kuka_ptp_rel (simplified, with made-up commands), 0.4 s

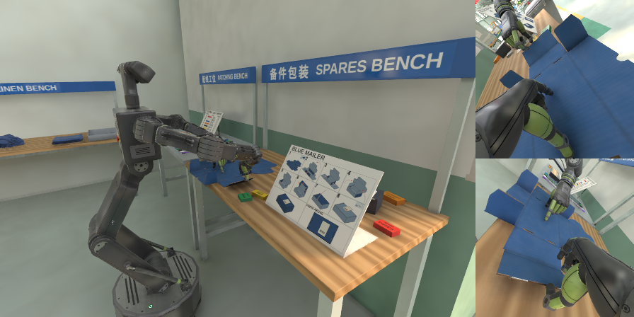R joints 75 60 -93 83 132 -51 -76, 490 -252 49, 4 17 -99, 23 96 17, 33, tips 15 14 108, 16 79 109, 6 43 74, -10 40 66, -22 39 60. L joints 78 31 -101 86 109 -39 -47, 473 29 12, 1 -4 -100, -6 100 -4, 76, tips 14 19 119, 15 -101 125, 6 -43 74, -10 -40 66, -21 -39 60. Torso joints 454. Base. Camera -118 -1263 543, 47 83 -31, 86 -50 -3

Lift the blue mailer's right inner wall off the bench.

R: PTP_REL {A1 -3.15, A2 -0.08, A3 1.19, A4 -5.17, A5 0.94, A6 -2.50, A7 -5.06}
R: GRIP(28.4)
R: SET_thumb({thumb_x 0.9, thumb_y -0.9, thumb_z -0.1})
L: PTP_REL {A1 0.10, A2 -0.11, A3 -0.10, A4 0.09, A5 -0.16, A6 0.07, A7 0.28}
L: GRIP(61.0)
SET_base({forward 0.1, left 0.1, turn_left 0.05})
